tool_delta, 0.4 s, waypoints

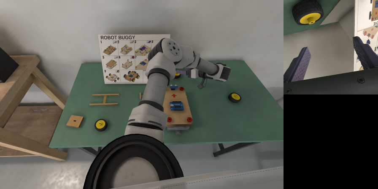R 257 529 572, -59 48 65, -79 -18 -59, 75. Base. Head -7 54. Camera 635, 0 81 58, 100 0 0

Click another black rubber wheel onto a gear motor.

R510472518504492479500 B500500500
